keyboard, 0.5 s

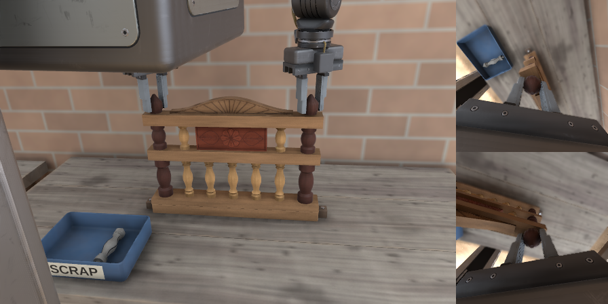R 165 224 725, 0 100 0, 93 0 37, 32. L -171 223 774, 0 100 0, 72 0 70, 32. Camera 495, -2 41 91, 100 4 0

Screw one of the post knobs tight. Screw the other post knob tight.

R> e34 z10 L> r1 s1 e34 z15
